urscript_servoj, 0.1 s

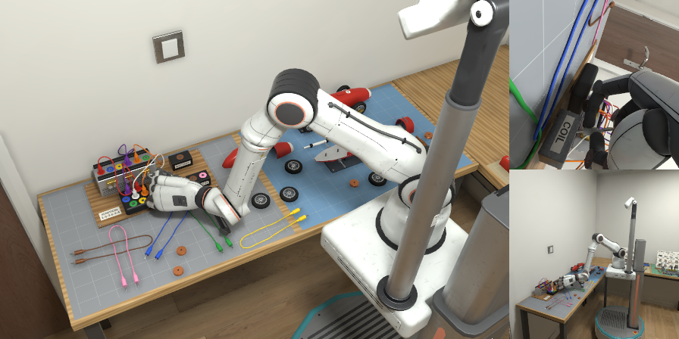R joints -46 53 111 42 -74 -62, 642 412 68, 94 -19 -29, 21 98 4, 0, tips 22 63 153, 42 84 157, 9 64 90, -14 61 80, -31 59 73. Torso joints 579. Base. Camera -433 764 1269, 58 -36 -73, -54 -84 -1
servoj([-0.7960, 0.9310, 1.9374, 0.7249, -1.2982, -1.0902])
rq_move(255)
set_thumb([0.022, 0.063, 0.153])
set_index([0.042, 0.084, 0.157])
set_middle([0.009, 0.064, 0.090])
set_ring([-0.014, 0.061, 0.080])
set_little([-0.031, 0.059, 0.073])
set_torso([0.579])
set_base([0.000, 0.000, 0.0000])

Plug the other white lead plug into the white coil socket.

servoj([-0.7925, 0.9325, 1.9429, 0.7263, -1.2988, -1.0925])
rq_move(254)
set_thumb([0.028, 0.083, 0.140])
set_index([0.030, 0.064, 0.143])
set_ring([-0.014, 0.060, 0.080])
set_little([-0.031, 0.059, 0.072])
set_base([0.000, 0.000, 0.0002])
